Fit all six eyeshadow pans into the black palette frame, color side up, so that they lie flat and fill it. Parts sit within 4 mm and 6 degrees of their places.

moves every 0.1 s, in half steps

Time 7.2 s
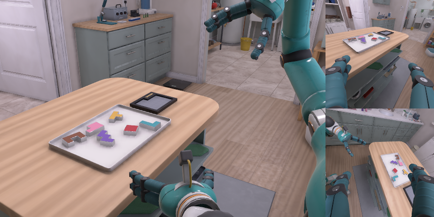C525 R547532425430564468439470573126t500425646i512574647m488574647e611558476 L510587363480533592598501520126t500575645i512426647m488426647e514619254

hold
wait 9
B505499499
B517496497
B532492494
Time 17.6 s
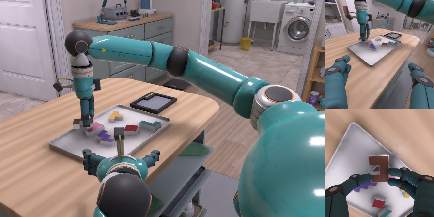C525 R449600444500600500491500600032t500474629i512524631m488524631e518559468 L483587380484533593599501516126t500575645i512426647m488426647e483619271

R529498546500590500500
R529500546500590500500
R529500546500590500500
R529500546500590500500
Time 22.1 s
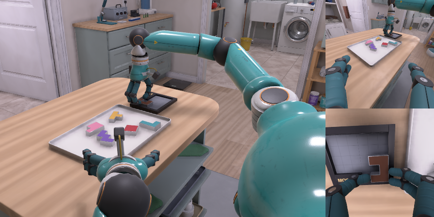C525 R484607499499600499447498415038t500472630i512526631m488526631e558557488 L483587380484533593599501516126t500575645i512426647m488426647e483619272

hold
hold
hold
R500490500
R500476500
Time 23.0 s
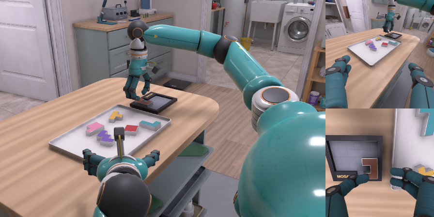C525 R484599490499600499454499411041t500470630i512528631m488528631e557555488 L483587380484533593599501516126t500575645i512426647m488426647e483619272

R493488396500476500500
R492496389500476500500e481490493
R492500389501476497500
R495500390499476498500
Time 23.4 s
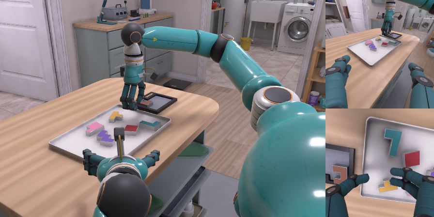C525 R482598466500600500470500404041t500470630i512528631m488528631e553554486 L483587380484533593599501516126t500575645i512426647m488426647e483619272

R493508396500476500500
R494516407500478500500
R495524432499484498500
R497528457499490498500
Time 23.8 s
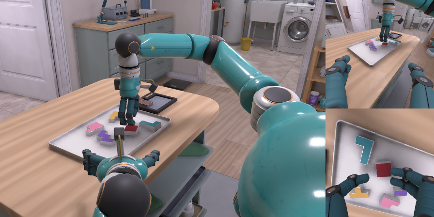C525 R481602448500600500484500401041t500470630i512528631m488528631e546555484 L483587380484533593599501516126t500575645i512426647m488426647e482619272

R499518479
R500506493
R500500500498500501500
hold
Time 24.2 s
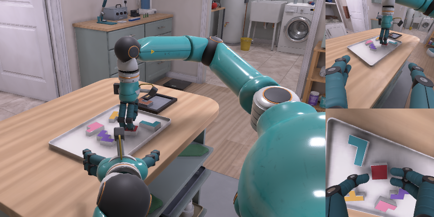C525 R481604447500600500485500401041t500470630i512528631m488528631e544556484 L483587380484533593599501516126t500575645i512426647m488426647e483619272

R501502502
R501508502
R499514503
R498518501
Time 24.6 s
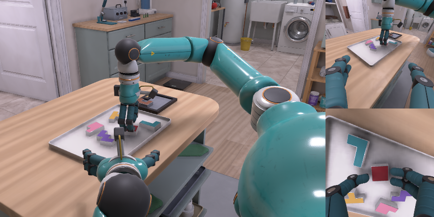C525 R481606447500600500485500401041t500470630i512528631m488528631e545556484 L483587380484533593599501516126t500575645i512426647m488426647e483619272

R500520500
R500514500
hold
hold
Rt500506500i500497500m500497500
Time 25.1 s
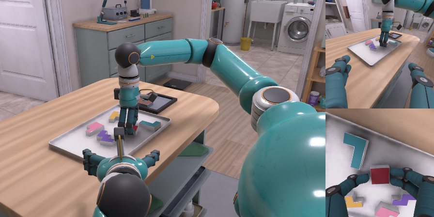C525 R480608447500600500485500401041t500470630i512528631m488528631e545557484 L483587380484533593599501516126t500575645i512426647m488426647e483619272

Rt500508500i500495500m500495500
Ri500495500m500495500
Rt500498500i500499500m500499500
Rt500500498i500499499m500499499
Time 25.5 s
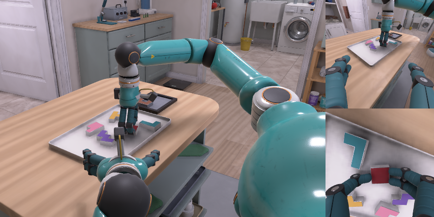C525 R480608447500600500485500401034t500474630i512525631m488525631e545557484 L483587380484533593599501516126t500575645i512426647m488426647e483619272

Rt500501498i500498499m500498499
R500500500
R500480500t500503499i500497499m500497499
R501458502501502502500
R506458513501504502500
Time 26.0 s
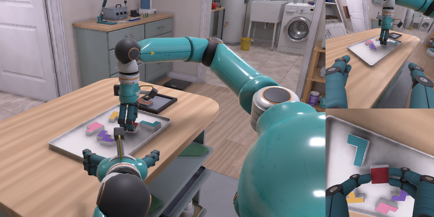C525 R481604447500600500485500401033t500475629i512525630m488525630e545556484 L483587380484533593599501516126t500575645i512426647m488426647e483619272

R513472532500510500500t500504499i500497499m500497499
R525486567499518498500i500496499m500496499
R536492595500526500500
R544496612500530500500
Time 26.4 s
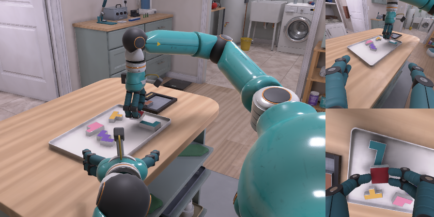C525 R486600460500600500472500404032t500475630i512524630m488524630e555555487 L483587380484533593599501516126t500575645i512426647m488426647e483619272

R546498618500532500500t500505498
R543502613502530499500
R540506600502528499500
R530512573500520500500
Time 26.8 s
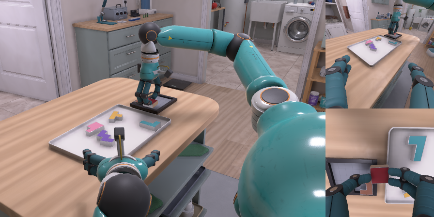C525 R495600484500600500452500412032t500475630i512524630m488524630e569554489 L483587380484533593599501516126t500575645i512426647m488426647e483619272

R518514548501512502500
R509510522503506501500
hold
R500500500
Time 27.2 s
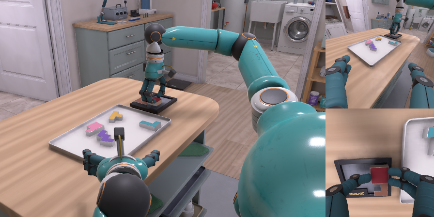C525 R498602490499600500447500416032t500475630i512524630m488524630e572553489 L483587380484533593599501516126t500575645i512426647m488426647e483619272

hold
hold
R500502500499500498500
R503504501497500499500
R503508501
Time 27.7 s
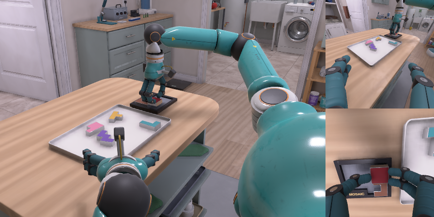C525 R498602490500600500447500415032t500475630i512524630m488524630e572553489 L483587380484533593599501516126t500575645i512426647m488426647e483619272

R501510502
R499510503
R498508504
R499508503
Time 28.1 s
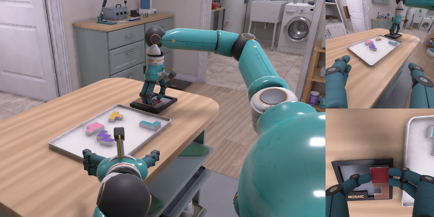C525 R498604491500600499447499415032t500475630i512524630m488524630e572554489 L483587380484533593599501516126t500575645i512426647m488426647e483619272

R500510500
R500512500
R499508498
R498504497
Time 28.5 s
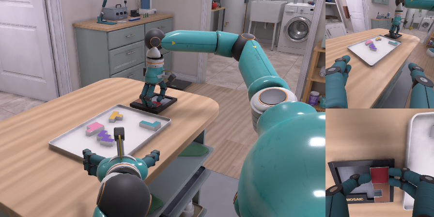C525 R498606491500600499446499416032t500475630i512524630m488524630e572554489 L483587380484533593599501516126t500575645i512426647m488426647e483619272

hold
hold
hold
Rt500502499i500498500m500498500
Rt500499500i500501500m500501500
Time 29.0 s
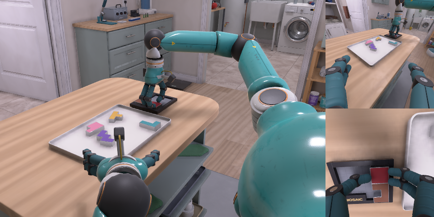C525 R498607491500600499447499415032t500475630i512524631m488524631e572554489 L483587380484533593599501516126t500575645i512426647m488426647e483619272

Rt500498500i500502500m500502500
R500502500t500497500i500503500m500503500
Rt500497500i500503500m500503500
hold
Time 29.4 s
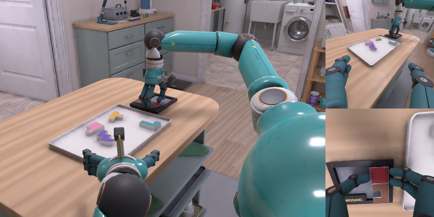C525 R498607491500600499447499415039t500471630i512527631m488527631e572554489 L483587380484533593599501516126t500575645i512426647m488426647e483619272

hold
Rt500499500i500501500m500501500
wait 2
R500492500
R500478500
R500466488
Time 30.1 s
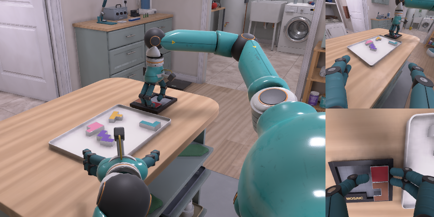C525 R498605491499600499447499416041t500470630i512528631m488528631e572554489 L483587380484533593599501516126t500575645i512426647m488426647e483619272

R500460469
R502466435500498500500
R502482397501496497500
R502496379e477494498
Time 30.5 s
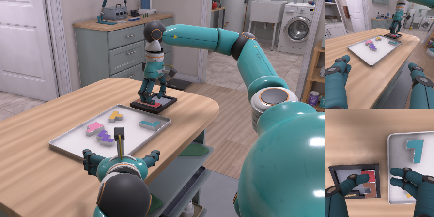C525 R498598477500600500448500415041t500470630i512528631m488528631e570553488 L483587380484533593599501516126t500575645i512426647m488426647e483619272

R500504377500496500500e472492496
R501516400
R502532435
R501530468
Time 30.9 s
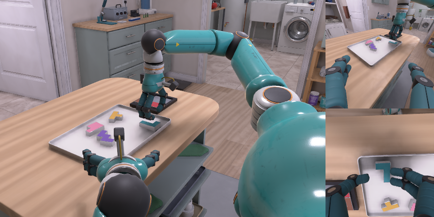C525 R498602456500600501449500414041t500470630i512528631m488528631e565553488 L483587380484533593599501516126t500575645i512426647m488426647e483619272

R501516487
hold
hold
hold
R499508503
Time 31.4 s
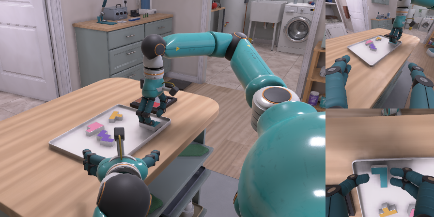C525 R498604454500600500449500414041t500470630i512528631m488528631e564553488 L483587380484533593599501516126t500575645i512426647m488426647e483619272

R498516504
R499520503
R500520500
R500512500
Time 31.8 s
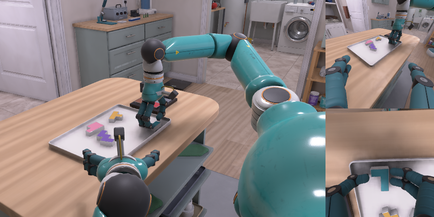C525 R498607455500600500449500414041t500470630i512528631m488528631e565554488 L483587380484533593599501516126t500575645i512426647m488426647e483619272

hold
hold
Rt500505500i500496500m500496500
Rt500506500i500495500m500495500
Ri500495500m500495500
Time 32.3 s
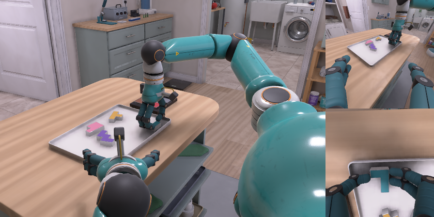C525 R498608455500600500449500414035t500474630i512526631m488526631e565554488 L483587380484533593599501516126t500575645i512426647m488426647e483619272

Rt500498500i500499500m500499500
Rt500500499i500499499m500499499
Rt500502498i500498499m500498499
R500498500
R500478500t500503499i500497499m500497499
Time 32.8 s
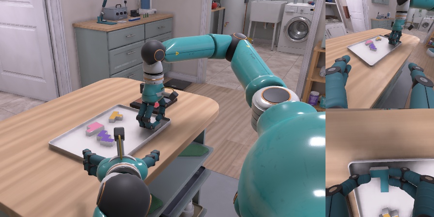C525 R498608455500600500449500414033t500474629i512524630m488524630e565554488 L483587380484533593599501516126t500575645i512426647m488426647e483619272

R499458503
R501458516t500503499m500497499
R503472536t500504499i500496499m500496499
R509486567499502498500t500505499
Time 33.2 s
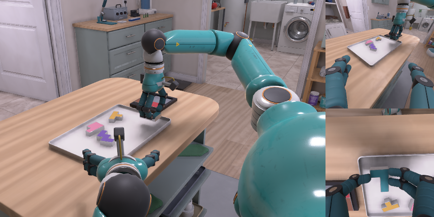C525 R498600459500600500449500414033t500474629i512524630m488524630e566552488 L483587380484533593599501516126t500575645i512426647m488426647e483619272

R514492597
R516496615502502499500
R515500618503502501500
R515504611
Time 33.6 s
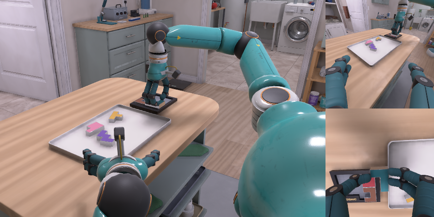C525 R501599482500600500448500415032t500474630i512524630m488524630e575552488 L483587380484533593599501516126t500575645i512426647m488426647e483619272

R515506599500502500500
R511510574
R505514546503502501500
R503510519
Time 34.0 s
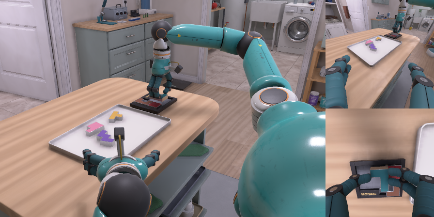C525 R504601498500600499447500415032t500474630i512524630m488524630e577552488 L483587380484533593599501516126t500575645i512426647m488426647e483619272

R500502504
hold
hold
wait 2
R500504500498500501500
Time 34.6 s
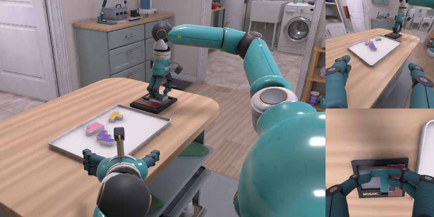C525 R504602499500600500447500415032t500474630i512524630m488524630e577552488 L483587380484533593599501516126t500575645i512426647m488426647e483619272

R500506500
R500510500498498501500
R500512500
R498510501
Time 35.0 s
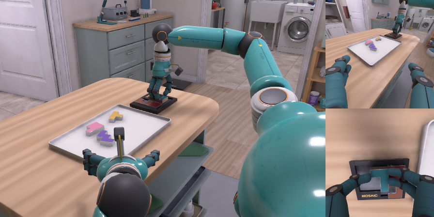C525 R504603499499600499448499415032t500474630i512524630m488524630e578552488 L483587380484533593599501516126t500575645i512426647m488426647e483619272

R497508499
R497510499
R500510500
R502506499
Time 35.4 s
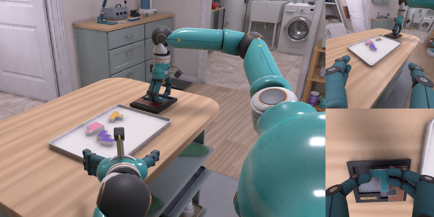C525 R503606499500600499447499415032t500474630i512524630m488524630e577553488 L483587380484533593599501516126t500575645i512426647m488426647e483619272

R501502497
R501502497
hold
hold
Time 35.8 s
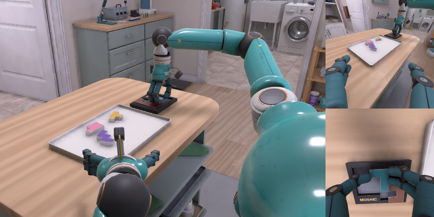C525 R504606498499600499447499415032t500474630i512524630m488524630e578552488 L483587380484533593599501516126t500575645i512426647m488426647e483619272

hold
Rt500503499i500498500m500498500
Rt500501500i500499500m500499500
Rt500498500i500502500m500502500
Rt500497500i500503500m500503500
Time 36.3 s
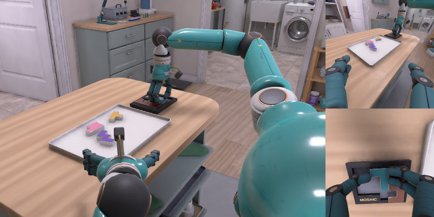C525 R504606498499600499447499415034t500473630i512524631m488524631e578552488 L483587380484533593599501516126t500575645i512426647m488426647e483619272

Rt500496500i500504500m500504500
Ri500503500m500503500
hold
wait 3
R500494500
